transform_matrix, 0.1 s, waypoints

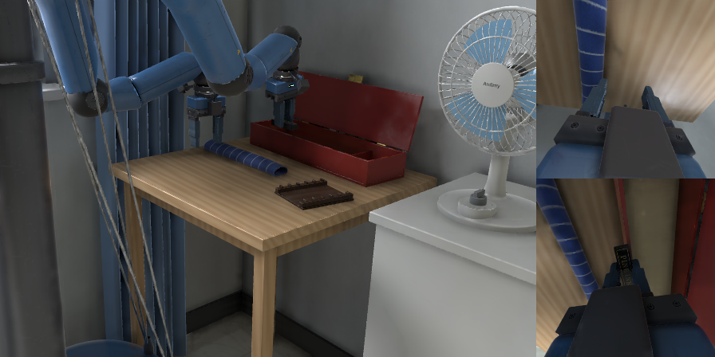R 626 35 868, 16 13 -98, 99 -5 15, 24. L 451 152 814, 0 0 -100, -100 2 0, 64. Base. Camera -483 -1065 1226, 66 68 -32, 73 -68 3
right matrix: 0.025 0.988 0.155 0.626 0.990 -0.046 0.133 0.035 0.138 0.150 -0.979 0.868; gripper: 0.024
left matrix: -0.023 -1.000 -0.002 0.451 -1.000 0.023 0.004 0.152 -0.004 0.003 -1.000 0.814; gripper: 0.064
base: 0.000 0.000 0.000

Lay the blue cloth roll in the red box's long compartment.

right matrix: 0.006 0.983 0.181 0.635 0.991 -0.030 0.131 -0.028 0.134 0.179 -0.975 0.868; gripper: 0.018
left matrix: -0.013 -1.000 0.001 0.473 -1.000 0.013 0.004 0.131 -0.004 -0.001 -1.000 0.814
base: 0.000 0.000 0.001
